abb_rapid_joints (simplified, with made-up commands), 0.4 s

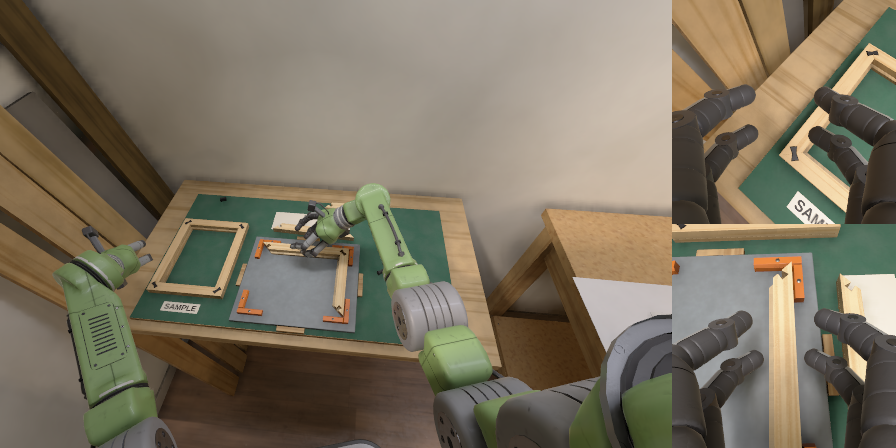R joints -2 15 47 26 73 -90 37, 647 -5 82, 21 71 -68, 96 -27 1, 47, tips 18 -32 146, 18 31 147, -18 25 147, -18 -26 147. L joints 23 -27 82 46 163 63 -107, 610 425 144, 67 29 -68, 40 -92 0, 44, tips 18 30 146, 18 -30 147, -18 -30 147, -18 30 147. Torso joints 804. Base. Head -10 49. Camera 111 -12 767, 64 -11 -76, -17 -99 0
T_ROB_R: MoveAbsJ [-1.6,15.0,46.6,26.4,73.1,-90.1,36.8], v10, fine, tool0;
T_ROB_R: g_MoveTo 47.0;
T_ROB_R: Set_thumb [18.4,-31.5,146.4];
T_ROB_R: Set_index [18.4,31.4,146.7];
T_ROB_R: Set_middle [-18.4,25.1,146.7];
T_ROB_R: Set_ring [-18.4,-26.1,146.5];
T_ROB_L: MoveAbsJ [23.2,-26.7,82.2,45.6,162.8,62.9,-106.9], v10, fine, tool0;
T_ROB_L: g_MoveTo 44.4;
T_ROB_L: Set_thumb [18.4,30.3,146.3];
T_ROB_L: Set_index [18.4,-30.1,146.9];
T_ROB_L: Set_middle [-18.4,-29.9,146.9];
T_ROB_L: Set_ring [-18.4,29.7,146.6];
Set_torso [803.8];
Set_base [0.0,0.0,0.0];
Set_head [-9.6,49.3];

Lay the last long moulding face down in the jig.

T_ROB_R: MoveAbsJ [-1.1,-8.4,66.0,38.3,71.8,-97.7,46.9], v300, fine, tool0;
T_ROB_R: g_MoveTo 44.4;
T_ROB_R: Set_thumb [18.4,-31.1,146.4];
T_ROB_R: Set_index [18.4,30.1,146.7];
T_ROB_R: Set_middle [-18.4,30.7,147.0];
T_ROB_R: Set_ring [-18.4,-30.0,146.8];
T_ROB_L: g_MoveTo 44.3;
T_ROB_L: Set_thumb [18.4,30.6,146.2];
T_ROB_L: Set_index [18.4,-30.3,146.9];
T_ROB_L: Set_middle [-18.4,-30.0,146.9];
T_ROB_L: Set_ring [-18.4,29.8,146.6];
Set_base [0.2,0.0,0.0];
